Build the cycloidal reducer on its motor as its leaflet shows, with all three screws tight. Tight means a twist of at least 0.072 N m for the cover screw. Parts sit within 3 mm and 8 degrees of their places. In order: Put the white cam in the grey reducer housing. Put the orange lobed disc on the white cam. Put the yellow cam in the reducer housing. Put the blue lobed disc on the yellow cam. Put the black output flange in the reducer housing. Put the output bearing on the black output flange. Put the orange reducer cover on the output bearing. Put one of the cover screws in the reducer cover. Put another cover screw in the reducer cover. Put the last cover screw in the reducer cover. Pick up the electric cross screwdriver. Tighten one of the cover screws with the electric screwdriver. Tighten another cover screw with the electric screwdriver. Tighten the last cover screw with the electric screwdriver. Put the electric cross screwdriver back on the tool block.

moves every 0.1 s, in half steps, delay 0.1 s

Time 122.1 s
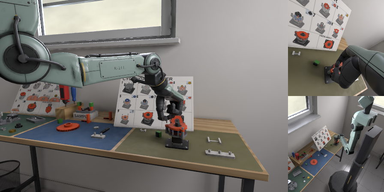C509 R524554415500600499578500563000t523544628i525566630m508553578r487550570e434495342

R500506500
R500506500
R500506500
R500506500
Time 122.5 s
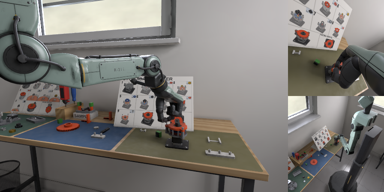C509 R524556415500600500578500563000t523544628i525566630m508553578r487550570e434495342

R500506500
R500508500i500498500r500501500
Rt500502499i500499500m500500501r500500501
Rt500501500i500498499m500499502r500500502
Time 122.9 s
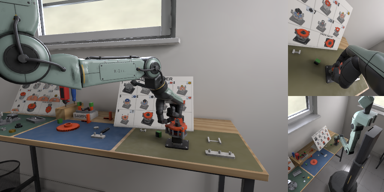C509 R525557415500600500578500563000t523545628i525567630m508553578r487551569e435495342

Rm500499503r500499502
Rr500499502
Rm500500502
Rt500501500i500499500m500500501
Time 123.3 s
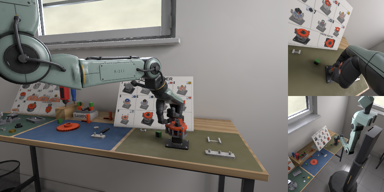C509 R524557415500600500578500563000t522544628i525567631m508552580r487550571e435495342

Rt500500499i500500501m500500499r500501499
Rt500499500i500501500
hold
Rt500498500i500502499
Rt500498500i500502500
Rt500496500i499504500
Rt500497500i499504500m500500504r500499504
Rm500500507r500499506
Rm500500507r500499506
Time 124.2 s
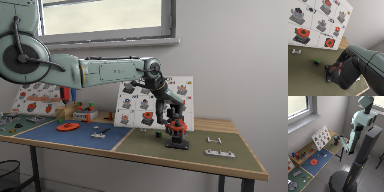C509 R524558415500600499578500563003t522540628i524572630m508552582r487550574e434495342

R500496500m500499504r500499504
R500488500m500500503
R500478500r500499502
R500466500r500500501
